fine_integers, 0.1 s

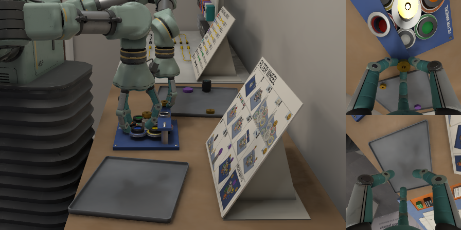R 457 -301 158, 0 0 -100, 69 -73 0, 46, tips 0 -31 146, 27 16 147, -27 15 146. L 446 106 79, 0 0 -100, -97 -25 0, 23, tips 0 20 147, 15 -12 146, -17 -10 146. Base. Camera 753 -1381 573, -17 93 -33, 98 19 1
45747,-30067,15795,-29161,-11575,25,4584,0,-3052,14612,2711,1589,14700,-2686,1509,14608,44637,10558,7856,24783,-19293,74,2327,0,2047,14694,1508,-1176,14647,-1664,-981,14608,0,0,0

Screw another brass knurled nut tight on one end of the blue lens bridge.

45762,-30074,15799,-29164,-11578,20,4582,0,-2986,14612,2696,1592,14705,-2647,1492,14602,44642,10450,7834,17067,-26434,-3,859,0,386,13966,20,651,13548,148,4,13616,18,-5,-1
